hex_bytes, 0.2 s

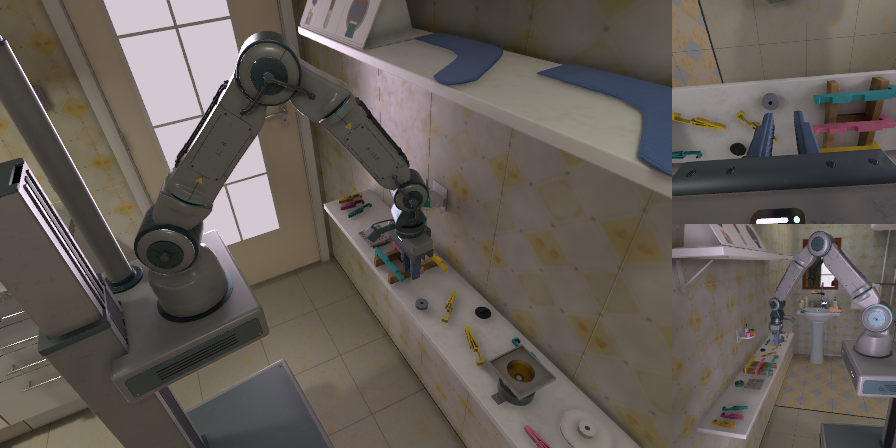R 110 657 695, 4 100 2, -41 0 91, 23. Base. Camera 768, -6 59 81, 99 10 0

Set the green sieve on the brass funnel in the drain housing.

7FAA4C82A800800800CA7800800800
